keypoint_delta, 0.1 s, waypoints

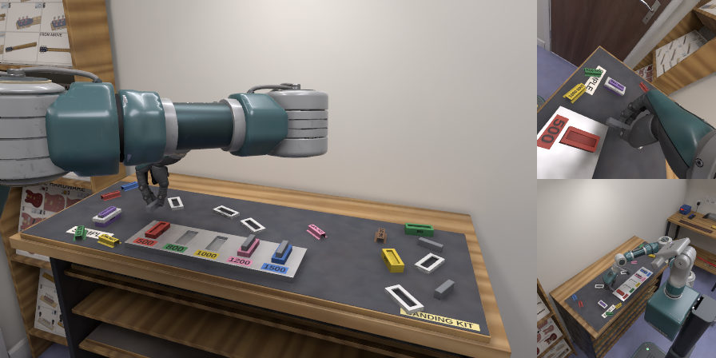R -260 380 852, 0 100 1, -90 0 44, 8, tips 14 33 125, 24 54 126, 6 57 125, -10 42 58, -21 41 52. Base. Camera 456, 0 36 93, 100 -1 0

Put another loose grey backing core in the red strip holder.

R515505447495501504507501492t501509497i499495498m500496498r500499501l501499501 B500500500
